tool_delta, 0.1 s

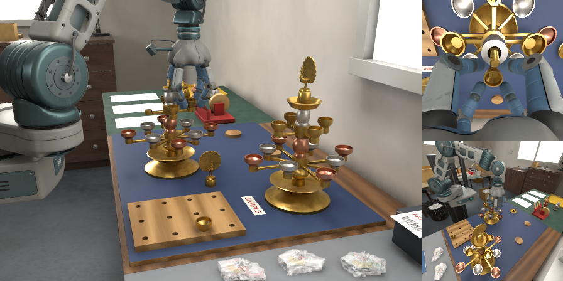R -56 255 1058, 0 100 0, 50 0 87, 43, tips 0 -31 158, 31 0 158, 0 31 158, -31 0 158. Base. Camera 460, 0 33 94, 100 0 0

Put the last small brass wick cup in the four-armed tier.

R500500483500500500499t500500500i500500500m500499500r500500500 B500500500
